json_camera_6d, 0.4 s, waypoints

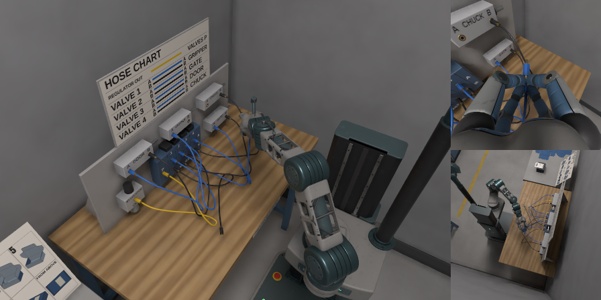R 102 -111 1414, -7 -12 99, 73 67 13, 10, tips 0 -14 157, 14 0 157, 0 16 158, -15 0 158. Base. Camera 1146, 1 -73 -69
{"arm": {"position": [0.102, -0.111, 1.414], "rotation": [0.675, -0.736, -0.047, 0.735, 0.665, 0.133], "gripper": 0.010, "thumb": [0.000, -0.014, 0.157], "index": [0.014, 0.000, 0.157], "middle": [0.000, 0.016, 0.158], "ring": [-0.015, 0.000, 0.158]}, "base": [0.000, 0.000, 0.000]}

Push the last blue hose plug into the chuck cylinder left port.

{"arm": {"position": [0.081, -0.137, 1.410], "rotation": [0.512, -0.855, 0.081, 0.800, 0.509, 0.318], "gripper": 0.008, "thumb": [0.000, -0.014, 0.157], "index": [0.016, 0.000, 0.159], "middle": [0.000, 0.013, 0.157], "ring": [-0.014, 0.000, 0.157]}, "base": [0.000, 0.000, 0.000]}
